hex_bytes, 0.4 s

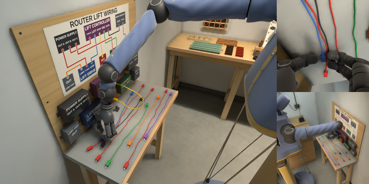R -191 741 643, -16 98 -13, 65 1 -76, 24, tips 0 -24 158, 15 22 160, -15 23 160. Base. Camera 768, 0 58 81, 100 0 0

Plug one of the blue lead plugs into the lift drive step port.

7FA81A79C800800800D6B800800800800812802800800800800800800
